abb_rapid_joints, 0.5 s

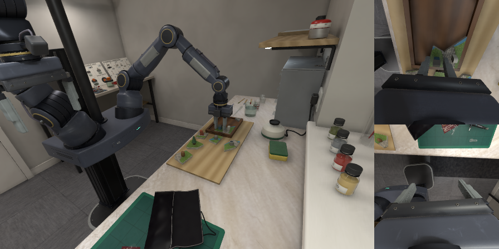R joints -8 -10 -10 104 -22 85 0, 313 -326 1117, 0 0 -100, 0 -100 0, 110. L joints -5 54 -16 78 -10 48 85, 564 238 821, -1 0 -100, 99 -12 0, 34. Torso joints 505. Base. Camera 762 -512 1253, -41 79 -47, 90 42 -9
T_ROB_R: MoveAbsJ [-7.7,-10.2,-9.9,104.2,-21.9,85.5,-0.4], vmax, fine, tool0;
T_ROB_R: g_MoveTo 110.0;
T_ROB_L: MoveAbsJ [-5.2,53.6,-16.0,78.3,-9.6,48.3,85.0], vmax, fine, tool0;
T_ROB_L: g_MoveTo 33.8;
Set_torso [505.4];
Set_base [0.0,0.0,0.0];

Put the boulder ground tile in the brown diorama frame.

T_ROB_L: MoveAbsJ [-7.7,49.2,-16.5,78.5,-9.6,52.6,85.6], vmax, fine, tool0;
Set_base [-0.1,0.0,0.0];
